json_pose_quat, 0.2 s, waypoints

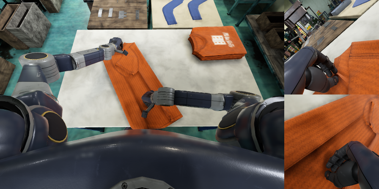R 261 -46 818, -20 -20 -96, 68 68 -28, 4, tips 15 37 124, 21 56 125, 4 56 125, -12 57 122, -28 59 109. L 700 158 818, 36 -6 -93, -92 16 -36, 4, tips 15 -38 124, 21 -57 126, 4 -57 125, -13 -57 122, -28 -59 109. Base. Head 0 69. Camera 88 0 1452, 36 0 -93, 0 -100 0
{"right": {"position": [0.261, -0.046, 0.818], "rotation": [0.052, -0.380, -0.914, 0.131], "gripper": 0.004, "thumb": [0.015, 0.037, 0.124], "index": [0.021, 0.056, 0.125], "middle": [0.004, 0.056, 0.125], "ring": [-0.012, 0.057, 0.122], "little": [-0.028, 0.059, 0.109]}, "left": {"position": [0.700, 0.158, 0.818], "rotation": [0.121, -0.632, 0.753, -0.138], "gripper": 0.004, "thumb": [0.015, -0.038, 0.124], "index": [0.021, -0.057, 0.126], "middle": [0.004, -0.057, 0.125], "ring": [-0.013, -0.057, 0.122], "little": [-0.028, -0.059, 0.109]}, "base": [0.000, 0.000, 0.000], "head": [0.000, 1.200]}

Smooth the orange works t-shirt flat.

{"right": {"position": [0.256, -0.034, 0.816], "rotation": [0.060, -0.403, -0.904, 0.131], "gripper": 0.007, "thumb": [0.015, 0.038, 0.124], "index": [0.022, 0.062, 0.127], "middle": [0.004, 0.057, 0.125]}, "left": {"position": [0.711, 0.128, 0.816], "rotation": [0.119, -0.606, 0.772, -0.151], "gripper": 0.008, "thumb": [0.017, -0.034, 0.125], "ring": [-0.013, -0.058, 0.122]}}
